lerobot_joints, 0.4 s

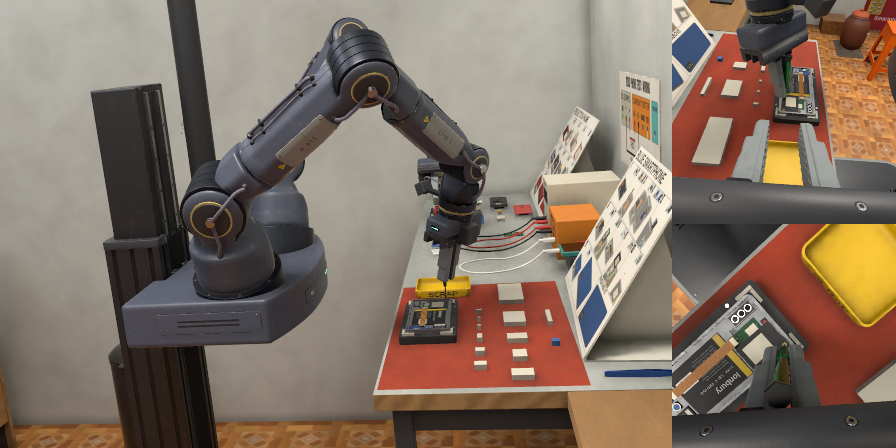R joints -3 53 25 96 -32 55 -97, 422 -11 855, -21 16 -97, 59 80 0, 8. L joints 30 32 6 104 40 70 43, 421 176 963, 1 -91 -42, -100 0 0, 24. Torso joints 506. Base. Camera 486 -1441 1286, -18 96 -22, 98 16 -10
{"right_j1.pos": -2.5, "right_j2.pos": 52.8, "right_j3.pos": 25.2, "right_j4.pos": 96.1, "right_j5.pos": -31.8, "right_j6.pos": 54.7, "right_j7.pos": -97.0, "right_grip.pos": 8, "left_j1.pos": 29.7, "left_j2.pos": 31.9, "left_j3.pos": 6.5, "left_j4.pos": 104.4, "left_j5.pos": 39.9, "left_j6.pos": 69.9, "left_j7.pos": 43.3, "left_grip.pos": 22, "t1.pos": 506.1, "forward.pos": 0.0, "left.pos": 0.0, "turn_left.pos": 0.0}

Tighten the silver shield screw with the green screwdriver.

{"right_j1.pos": -7.5, "right_j2.pos": 46.0, "right_j3.pos": 15.3, "right_j4.pos": 105.7, "right_j5.pos": -25.4, "right_j6.pos": 37.1, "right_j7.pos": -62.2, "right_grip.pos": 0, "left_j1.pos": 29.6, "left_j2.pos": 31.9, "left_j3.pos": 6.5, "left_j4.pos": 104.4, "left_j5.pos": 39.9, "left_j6.pos": 69.9, "left_j7.pos": 43.4, "left_grip.pos": 22, "t1.pos": 505.9, "forward.pos": 0.0, "left.pos": 0.1, "turn_left.pos": 0.0}
